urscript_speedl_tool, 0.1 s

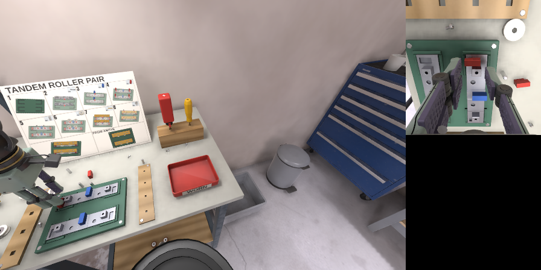R -421 413 201, 0 100 0, -31 0 95, 32. Base. Head -18 43. Camera 486, 0 68 74, 100 0 0

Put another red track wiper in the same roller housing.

speedl(in_tool([-0.172, 0.036, -0.034, -0.01, 0.00, 0.43]), a=5)
rq_move(176)
set_base([0.000, 0.000, 0.00])
set_head([0.00, 0.00])
